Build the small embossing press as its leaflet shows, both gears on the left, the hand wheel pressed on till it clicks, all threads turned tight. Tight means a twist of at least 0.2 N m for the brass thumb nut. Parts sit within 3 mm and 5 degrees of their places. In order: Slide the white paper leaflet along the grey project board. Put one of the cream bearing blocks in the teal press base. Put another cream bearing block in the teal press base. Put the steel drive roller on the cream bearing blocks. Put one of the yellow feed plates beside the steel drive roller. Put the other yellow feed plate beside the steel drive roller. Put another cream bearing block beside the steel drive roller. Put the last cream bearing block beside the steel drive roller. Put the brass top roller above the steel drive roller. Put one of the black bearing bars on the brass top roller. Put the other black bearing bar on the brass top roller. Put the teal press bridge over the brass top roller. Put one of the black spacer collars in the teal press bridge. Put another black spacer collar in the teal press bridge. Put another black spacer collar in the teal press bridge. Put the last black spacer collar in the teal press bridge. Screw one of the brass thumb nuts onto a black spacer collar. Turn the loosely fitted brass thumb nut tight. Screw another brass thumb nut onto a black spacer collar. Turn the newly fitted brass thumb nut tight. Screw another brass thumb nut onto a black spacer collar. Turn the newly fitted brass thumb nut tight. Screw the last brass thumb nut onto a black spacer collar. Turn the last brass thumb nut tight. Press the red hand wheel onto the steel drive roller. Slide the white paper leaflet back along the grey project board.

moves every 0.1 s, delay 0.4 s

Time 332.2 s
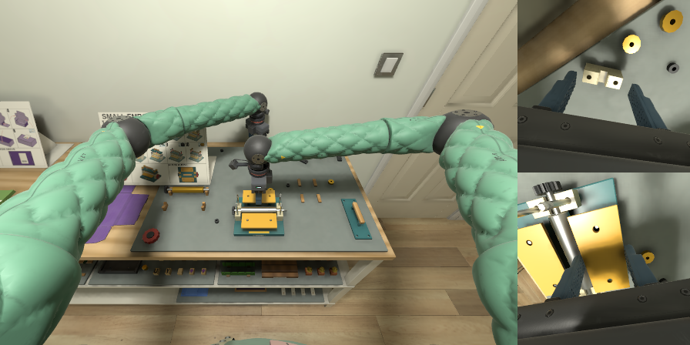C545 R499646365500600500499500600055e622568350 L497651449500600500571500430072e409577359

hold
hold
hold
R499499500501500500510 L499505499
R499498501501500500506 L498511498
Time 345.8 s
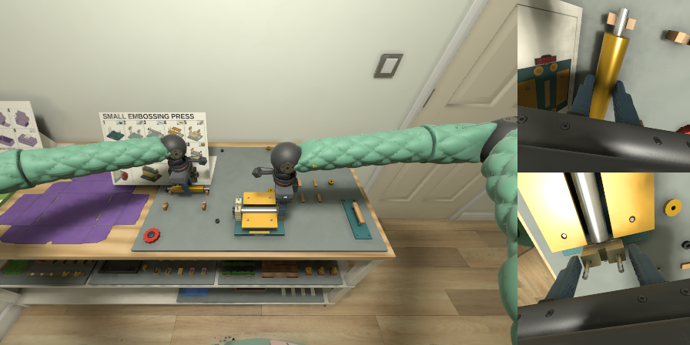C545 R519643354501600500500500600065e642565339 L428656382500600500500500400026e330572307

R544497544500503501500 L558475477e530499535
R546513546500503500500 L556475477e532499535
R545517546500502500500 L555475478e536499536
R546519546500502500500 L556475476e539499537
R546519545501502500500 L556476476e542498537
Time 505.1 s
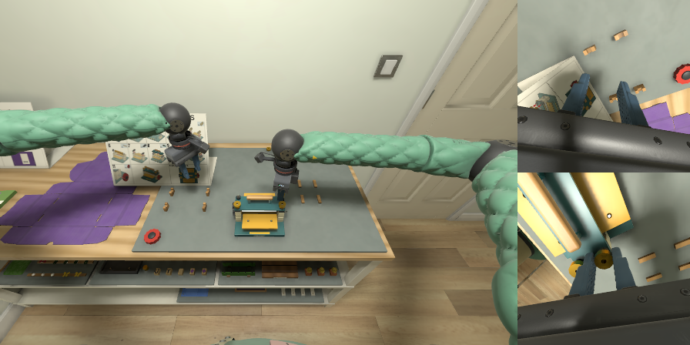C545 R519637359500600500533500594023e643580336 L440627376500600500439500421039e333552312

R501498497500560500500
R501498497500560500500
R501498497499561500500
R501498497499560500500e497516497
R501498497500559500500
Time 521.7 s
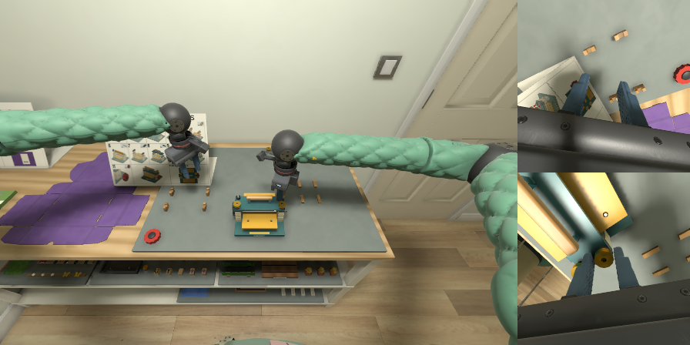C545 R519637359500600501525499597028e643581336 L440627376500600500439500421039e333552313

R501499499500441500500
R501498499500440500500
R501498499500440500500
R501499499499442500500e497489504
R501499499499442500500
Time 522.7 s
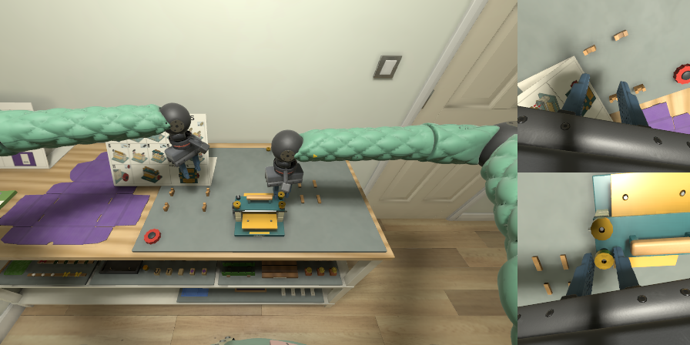C545 R519638359500600500404500473028e643568339 L440628376500600500439500421039e333552313

R501498499500502500500
R501499498500540501500
R501499498500557501500e501511498
R501499498500560500500
R501499498500560500500
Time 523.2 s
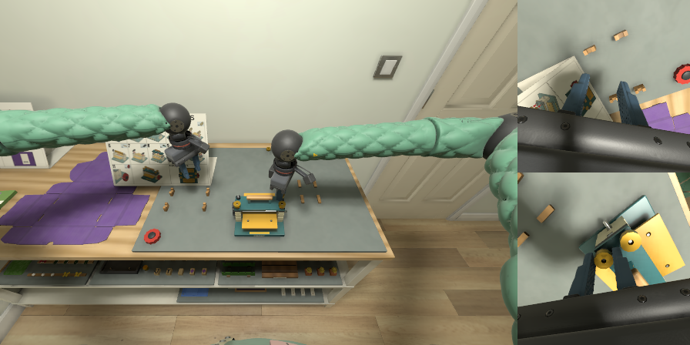C545 R519638359500600500459500409024e642563340 L440627376500600500439500421039e333552313

R501499498500560500500
R501499498500559500500e499512499
R501499498500559500500
R501499498500560500500
R501499498500560500500
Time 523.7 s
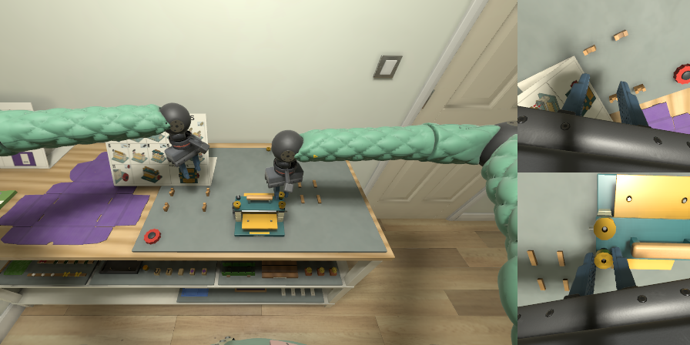C545 R519638359500600500401500485024e643568338 L440628376500600500439500421039e333552313

R501499498500560500500e499511499
R501499498500560500500
R501499498500560500500
R501499498500561500500
R501499498500559500500
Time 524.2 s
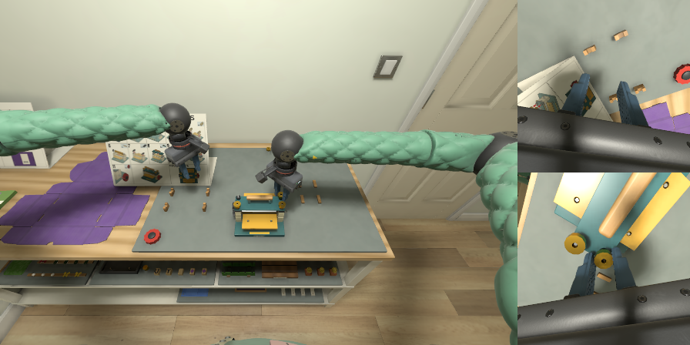C545 R519638359500600500437500577024e643574337 L440628376500600500439500421039e333552313

R501499498500559500500e499513498
R501499498500560500500
R501499498500560500500
R501499498500559500500
R501499498500559500500e498514497
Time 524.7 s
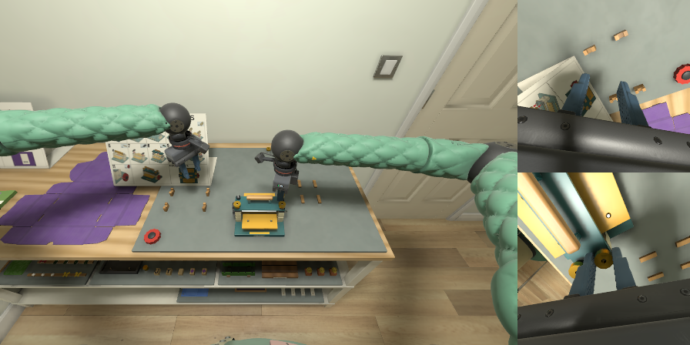C545 R519638359500600500536500593024e643580336 L440627376500600500439500421039e333552312

R501499498500560500500
R501499498500560500500
R501499498500559500500
R501499498500559500500e497515497
R501499498500559500500
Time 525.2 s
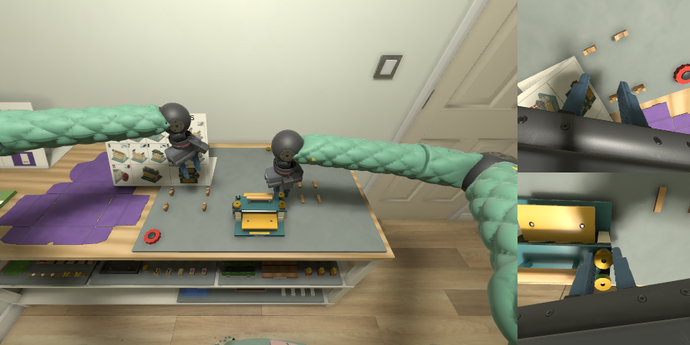C545 R519638359500600500599500515024e643587334 L440628376500600500439500421039e333552312

R501499498500561500500
R501499498500557500500
R501499498500538500500
hold
R502499498
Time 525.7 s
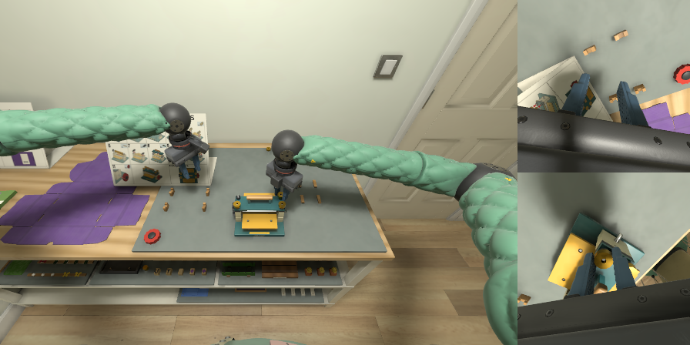C545 R519638359500600500564500423024e642594332 L440627376500600500439500421039e333552313

R501499499500500500500
hold
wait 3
R501499499500502500500
R501499499500503500500
R501499499500505500500
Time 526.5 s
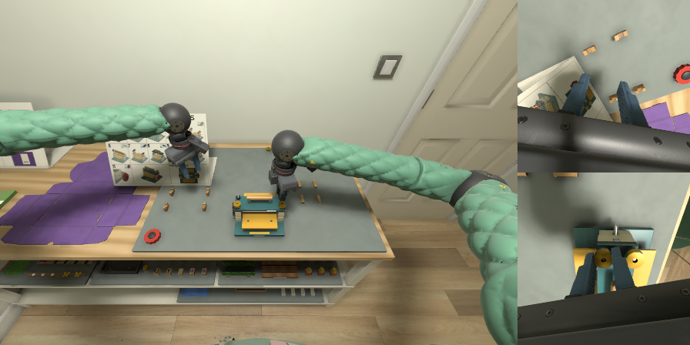C545 R519638359500600500525500403022e641599331 L440627376500600500439500421039e333552313

R501499499500505500500
hold
hold
R501499499500502500510 L510500503500499500500
R501499499500502500507 L520503508
L536507515500498500500
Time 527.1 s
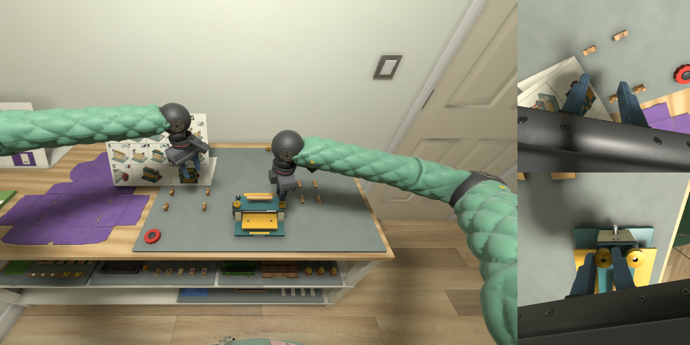C545 R519638359500600500521500402022e641599331 L440627376500600500439500421039e333552313

L548510522500496500500e541509544
L556512527500496500500e548508548
R501497499 L557512530501496500500e554508548
R501488498 L555513534501495500500
R502477498500497500500 L552513538501495500500
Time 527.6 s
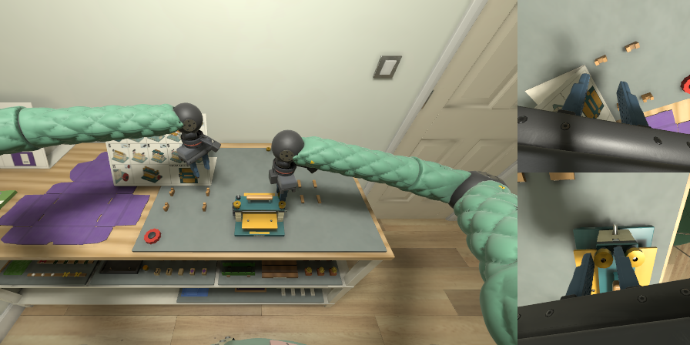C545 R519638359500600500520500402029e641600331 L450630381500600500441500419039e339554320

R511469496500485500500 L549512543500495500500
R522469494500472500500 L544513546501495500500e557513533
R532479492500460500500 L541513550501496500500e558511530
R537492490500453500536 L537513553501496500500
R540501490500449500500 L535513555501495500500
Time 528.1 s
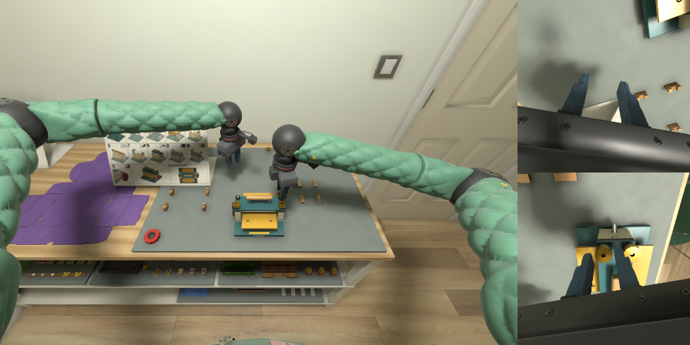C545 R519632358500600500523500403029e641598331 L477637399500600500448500415039e363558342

R540501490500448500500 L532512555501495500500
R539501491500449500500e533483469 L531512556501496499500e564515518
R538501490500449500500e531482468 L530512555501496499500e568515516
R538501491500449500500e529484467 L528512553502496500500e571516513
R536500491500452500500e526486468 L525512546502496500500e569517509
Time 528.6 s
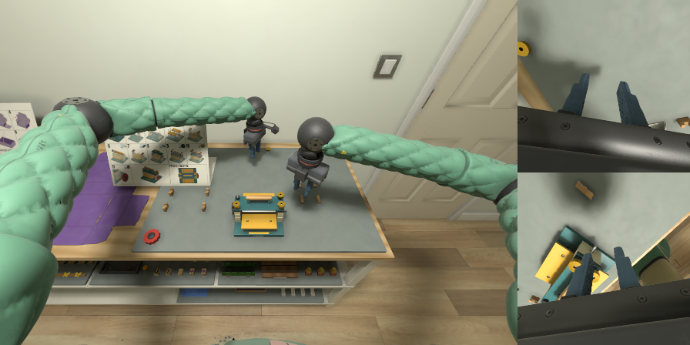C545 R537626355499600500584501446039e655587322 L497645426499600499455499411039e390563356

R528500492501462500500 L516515531
R517499495501475500500 L506516515
R507499497500487499500 L498511505
hold
L498499500
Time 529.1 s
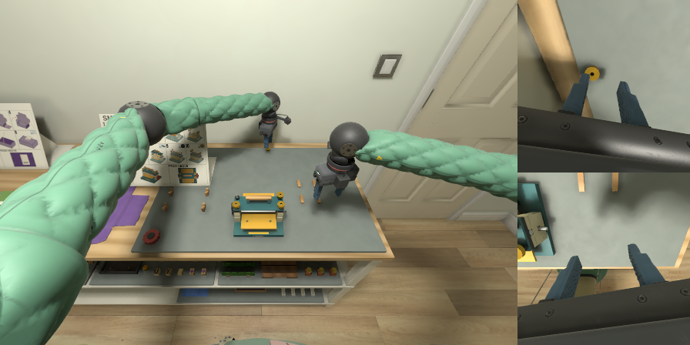C545 R556627350499600500596501529065e671578304 L511652452500600499461499408039e420569363

hold
hold
hold
R498498499 L498498498
R497498499 L496498498
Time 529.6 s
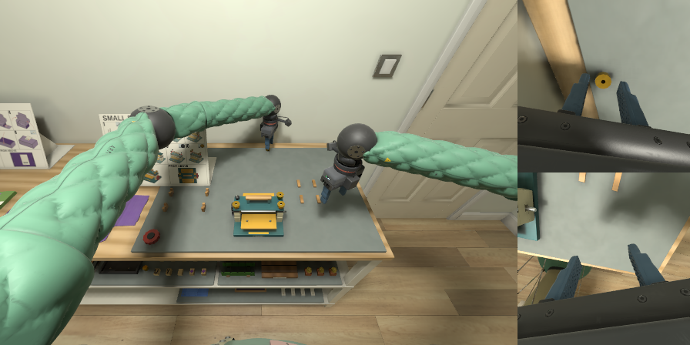C545 R559628350500600500589500545065e675576300 L512656454500600500462500408039e426572364

hold
hold
hold
L497503500
L495509502
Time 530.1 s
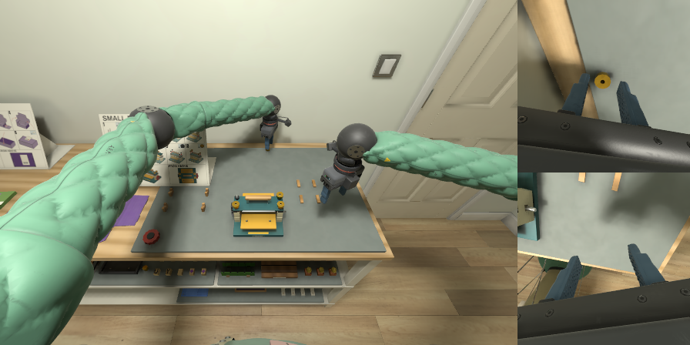C545 R559628350500600500590500545065e674576300 L512656454500600500462500408039e425572364

L495513501
L497513500
L499508499
L499503499500499500471
hold
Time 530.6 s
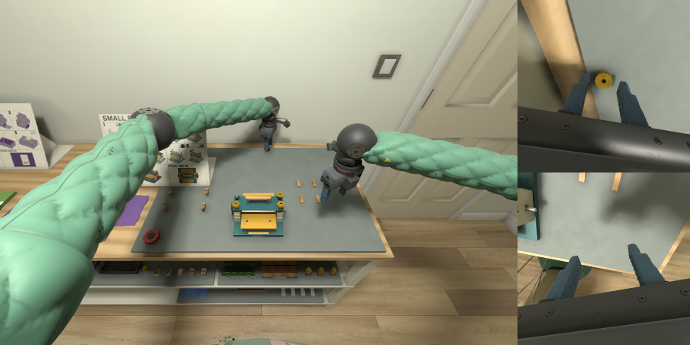C545 R559628350500600500590500544065e674576300 L510659455500600500462500408039e426574363

L499498498500500500500
hold
L499497498
L498489498500499500500
L497479493500496500500
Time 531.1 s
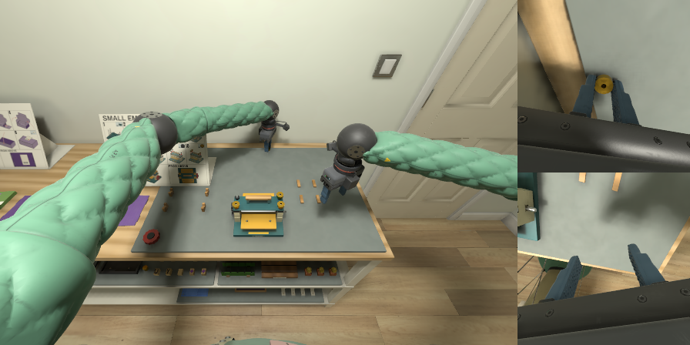C545 R559628350500600500590500544065e674576300 L510662455500600500462500407023e427576363

L493475478500484500500e482487499
L487476461500471500500
L482478449500463500500
L482479444499459499500
L482482442499458499500e459495490
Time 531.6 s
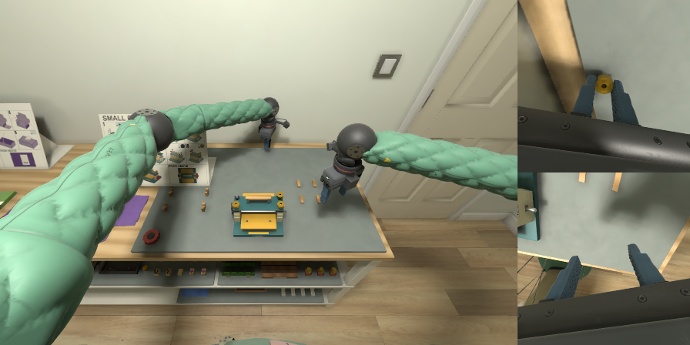C545 R559628350500600500590500544065e674576300 L510657453500600500466500406023e424574363

L481483441499457500500e461493489
L481482439499455500500e462493488
L480481438499454500500e462497486
L480480437499454499500e464499485
L480480437499454499500e465498484
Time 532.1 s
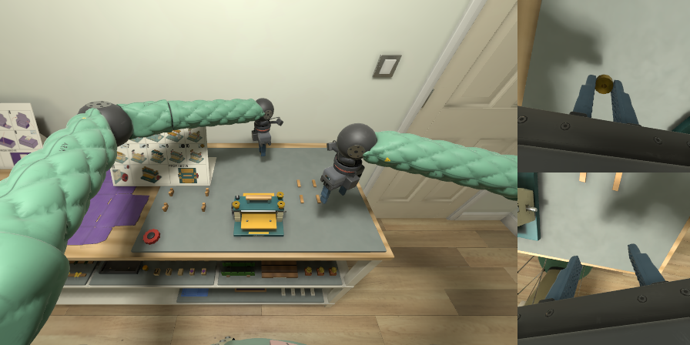C545 R559628350500600500590500544065e675577300 L502648427500600501532501405023e400568359

L480481436499453500500e468499484
L479481436499453500500e469500483
L480481438499454500500e470498483
L480481438499454500500e472499483
L482483442499457500500e475500484
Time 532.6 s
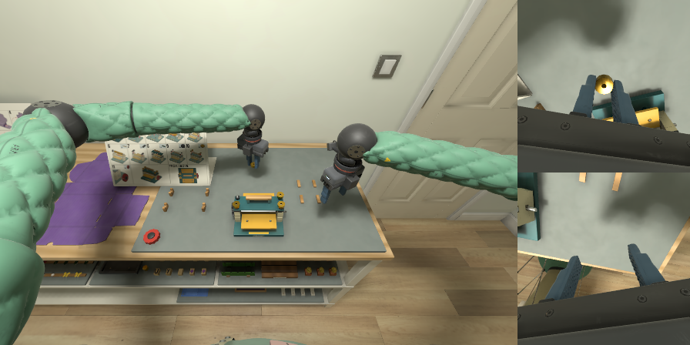C545 R559628350500600500590500544065e675576300 L493638396500600501591500458023e378563351

L484486449499462500500e480503486
L488495463499473500500e487506490
L493507479499485500500e494509495
L497510492500494500500
L499506497500498500500
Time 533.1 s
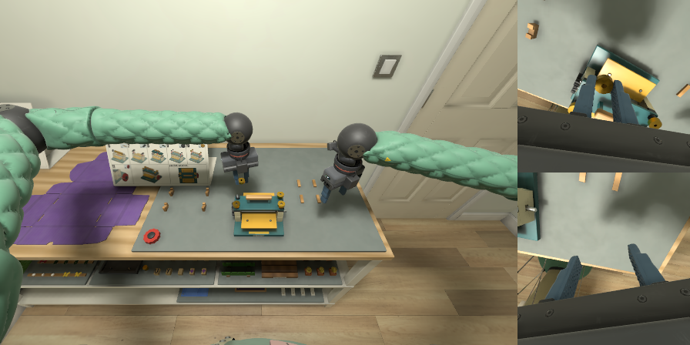C545 R559627350500600500590500544065e675577300 L484630366500600501594500534023e362561342

hold
hold
hold
L499500498
L499502498
